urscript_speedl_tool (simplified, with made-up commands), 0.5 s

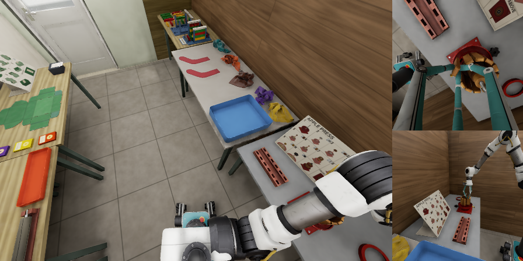R 659 845 75, 0 100 0, 76 0 -65, 6, tips 0 -15 199, 7 3 198, -3 4 198. Base. Camera 1047, 0 85 52, 100 1 0

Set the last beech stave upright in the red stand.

speedl(in_tool([0.000, 0.020, 0.024, 0.00, 0.00, -0.03]), a=5)
rq_move(247)
set_thumb([0.000, 0.000, 0.000])
set_index([0.000, 0.000, 0.000])
set_middle([0.000, 0.000, 0.000])
set_base([0.000, 0.000, 0.000])
